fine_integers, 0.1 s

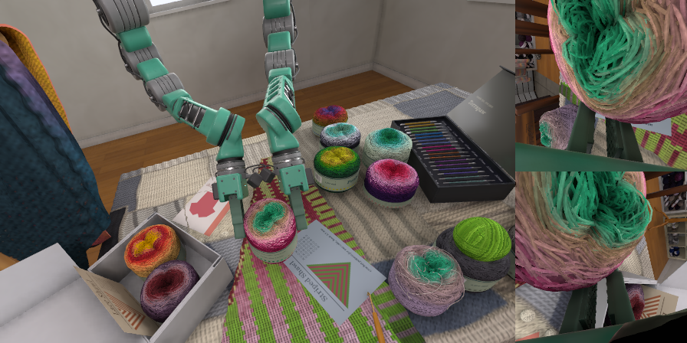R 616 -90 112, 69 -15 -71, 70 -15 70, 13. L 638 39 107, 65 -8 -76, -75 11 -65, 13. Camera 919 -67 551, -75 10 -66, 26 95 -15
61574,-9026,11192,19208,15439,6364,1283,63849,3910,10687,-16869,19456,-7148,1302

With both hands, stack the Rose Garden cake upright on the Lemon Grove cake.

57741,-8066,14644,19184,15495,6351,1280,59886,4149,14323,-16843,19521,-7282,1298
